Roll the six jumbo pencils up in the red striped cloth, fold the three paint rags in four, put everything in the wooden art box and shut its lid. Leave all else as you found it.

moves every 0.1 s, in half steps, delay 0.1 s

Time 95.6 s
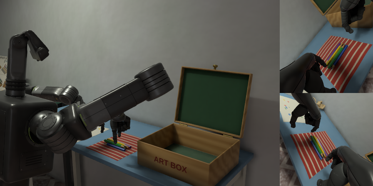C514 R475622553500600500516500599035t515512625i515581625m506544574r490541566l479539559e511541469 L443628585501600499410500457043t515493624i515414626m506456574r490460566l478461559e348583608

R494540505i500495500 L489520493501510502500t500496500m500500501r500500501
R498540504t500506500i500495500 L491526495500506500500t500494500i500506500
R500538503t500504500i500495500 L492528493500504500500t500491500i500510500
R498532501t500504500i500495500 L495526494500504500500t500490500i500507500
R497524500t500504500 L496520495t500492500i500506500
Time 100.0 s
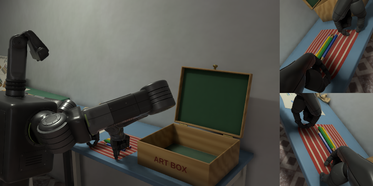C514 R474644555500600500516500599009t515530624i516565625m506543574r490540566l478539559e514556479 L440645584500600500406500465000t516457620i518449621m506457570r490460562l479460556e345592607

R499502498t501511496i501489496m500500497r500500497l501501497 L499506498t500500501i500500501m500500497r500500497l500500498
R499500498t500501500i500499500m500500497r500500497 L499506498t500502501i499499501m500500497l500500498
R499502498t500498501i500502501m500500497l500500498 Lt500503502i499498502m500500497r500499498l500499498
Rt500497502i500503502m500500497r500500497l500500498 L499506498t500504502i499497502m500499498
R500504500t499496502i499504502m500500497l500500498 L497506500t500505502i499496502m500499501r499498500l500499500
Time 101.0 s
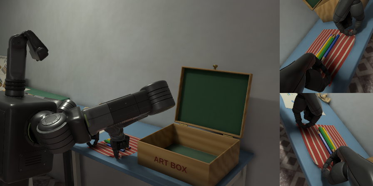C514 R473644555500600500515500599000t516540622i517555623m506544567r490541560l478540554e514556479 L441644583500600500406500465000t515461622i517446624m506456568r490459560l479460555e345592607

Rt499490502i498509502 Lt500510502i499490502m500499504r500501505l500500502
Rt499491502i498508502r500500504l500499504 L499504498t499510502i498490502m500500502r500500502l500500502
Rt500492502i499507502m500500502 Lt499510502i498490502m500500502r500500502
Ri499507502 Lt499509502i498490502m500500501l500500502
R500504497t500498501i499503501 L497504500t500504501i499494501m500500501
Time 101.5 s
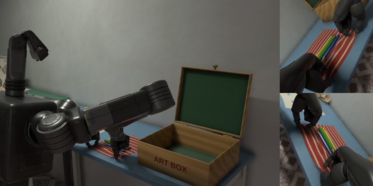C514 R473644555500600500515500599005t515532624i516561625m506544574r490540565l478539559e514556479 L441644583500600500406500465003t515467624i516440625m506456573r490460566l478461558e345592607

Rt501507499i501494499m500500499 L497504500t501494499i501505499m500501500r500500499l501500500
R500504497t501514496i502488496m500500497r500500497l501500497 Lt501485496i502514496m500501497r500500497l501500498
R500502497t501514496i502487496 Lt502477491i504522491
Rt501510497i502490497m500500497r500500497 Lt502478491i504520491m500500497r500500497l501500497
R498500497t501514494i502487494m500500497r500500497l501501498 Li503516492m500500497r500500497
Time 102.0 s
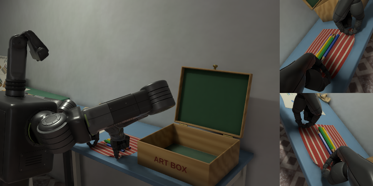C514 R474645555500600500516500599000t516542622i517552623m507543572r490541563l479539557e514556479 L440645584500600500406500465000t516457621i517449622m507457571r490460564l479461557e345592607

Rt502518492i503482491m500500497l501501498 L499500498t502483492m500500497r500500497l501500498
R499502498m500500497r500500497l500501498 L499502498t503482492i504517492m500500497r500500497l500500498
Rt502515494i503485493m500500497r500500497l500500498 L499504498i503517492m500500497r500500497l500500498
R499504498t502512495i501488494m500500497l500500498 Lt503484493i503516493m500500497l500500498
Rt502509497i501491496m500500497r500501498l500501498 Lt502486494i502514494m500500497r500499497l500499498
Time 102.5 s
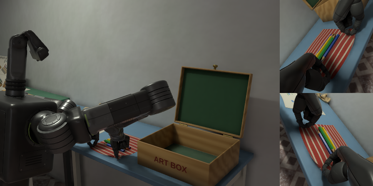C514 R474645555500600500516500599000t515543622i518552623m507543567r490540559l479540554e514556479 L441645584500600500406500465000t515457621i517448623m507456567r490460560l479461554e345592607

Rt502506498i501494498m500500497r499501498 Lt502489496i502511496m500500497
Rt502508497i502492497m500501498l500501499 Lt502486495i502513495m500499498
Rt503516493i503484493r499501499 Lt503480491i503518491r500499499l500499499
Rt503520491i503481490r500502499 Lt504479490i504519490
Ri503480490m500501499 Lt504478490i504520490r499499499l500499499
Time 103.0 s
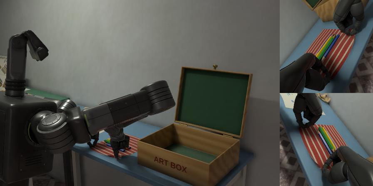C514 R473645555500600500515500599000t515543622i517551623m507544564r490542557l478541552e514556479 L441644584500600500406500465000t515458622i518449623m507456563r490459557l478459551e345592607

R500502497i504481490 L499504498r499499499
Rt504520491i503480490l500500499 Lr500498499
Lt504478490
hold
Rt504521490
hold
Li504520489
hold
R502500499 L499500498
R503496500 L498496501
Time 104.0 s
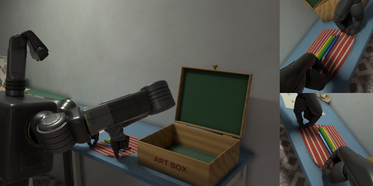C514 R473644555500600500515500599000t514543622i517551623m507545563r490543556l478541551e514556479 L441644584500600500406500465000t514457622i517449623m507455563r490457556l478458551e345592607

R504488502 L500488503
R504478502i504479489 L502478506
R504474505 L505472506
R505474506 L505474506
R509478508t502496502i499504502m499498512r500497510l501498509 L508478507t501503502i499496502m499501511r500503510l501503509
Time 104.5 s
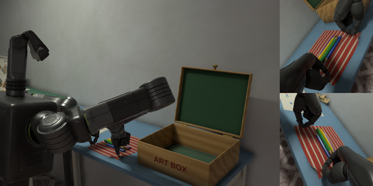C514 R475640556500600500516500599000t514543622i517551623m507545563r490543556l478541551e514552478 L441640585500600500406500465000t514457622i517449623m507455563r490457556l478458551e345590607

R508484507t501499502i499501502 L505486506t501500502i499498502
Rt501500502 Li500500502
Rt501502501i500497500l500500502 Li501503500
Rt502510497i502489496m500500499r500500499l500500499 L499498498t501497499
Rt503521491i504478490m501500497r500500497l500500497 Lt501503501i500494501m500500506
